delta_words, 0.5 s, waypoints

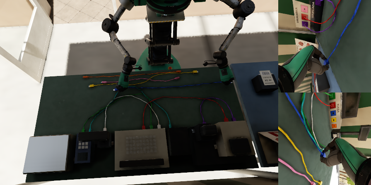R -164 1047 453, -64 76 -13, 21 1 -98, 5, tips 15 33 125, 15 62 126, 7 45 63, -10 42 57, -22 42 51. L 606 1048 499, 64 77 -7, 9 1 100, 6, tips 15 -33 124, 15 -62 126, 7 -45 63, -10 -43 56, -22 -42 51. Base. Camera 1099, -2 93 37, 100 2 0

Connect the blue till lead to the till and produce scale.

R right 5 up 58 away 10 ccw 22 close 5t501515496i503483495m500500500r500501500l501499500 L left 6 up 58 away 10 cw 22 close 6t501487496i502514495m500500501r500500500l501500501 B500500500
